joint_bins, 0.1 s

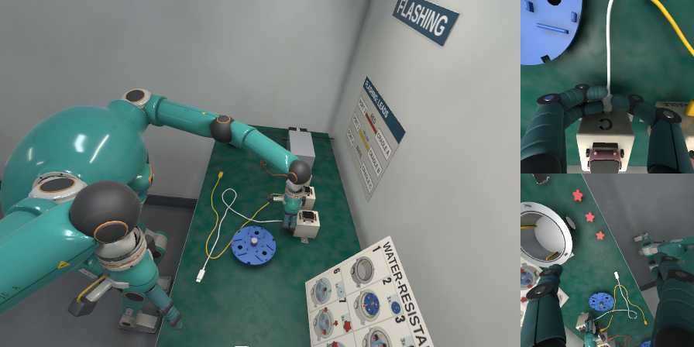R joints 118 118 -57 113 120 -115 -123, 337 -428 278, -1 0 -100, -90 43 0, 126, tips 0 -75 146, 12 74 147, -12 74 147. L joints 120 15 -82 30 97 -87 -50, 648 -27 32, 1 0 -100, 2 100 0, 5, tips 0 13 129, 12 -8 130, -12 -11 130. Torso joints 373. Base. Camera 499 -629 769, 4 76 -65, 99 3 10

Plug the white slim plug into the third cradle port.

128 128 128 128 128 128 128 255 128 128 128 128 128 128 128 128 128 128 125 128 121 128 128 125 0 128 128 128 128 128 128 128 128 128 128 128 128 128
